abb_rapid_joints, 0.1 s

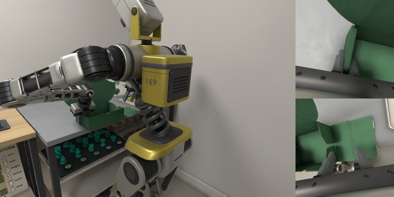R joints 108 63 -130 137 -122 50 86, 358 -179 896, 34 24 -91, 2 -97 -25, 50. L joints 64 40 -94 120 -144 80 86, 411 117 825, 44 -1 -90, -1 -100 0, 9. Torso joints 410. Base. Camera -428 494 1217, 65 -71 -29, -73 -68 3
T_ROB_R: MoveAbsJ [107.7,62.8,-129.5,137.4,-121.8,50.1,85.8], vmax, fine, tool0;
T_ROB_R: g_MoveTo 50.3;
T_ROB_L: MoveAbsJ [64.0,40.1,-93.7,120.3,-144.0,79.8,86.1], vmax, fine, tool0;
T_ROB_L: g_MoveTo 8.9;
Set_torso [410.0];
Set_base [0.0,0.0,0.0];

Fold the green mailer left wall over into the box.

T_ROB_R: MoveAbsJ [107.1,78.8,-130.1,131.5,-99.4,43.0,53.9], vmax, fine, tool0;
T_ROB_L: MoveAbsJ [63.7,40.1,-94.0,120.3,-144.6,79.5,86.4], vmax, fine, tool0;
T_ROB_L: g_MoveTo 0.0;
Set_torso [411.2];
Set_base [0.0,0.1,0.0];
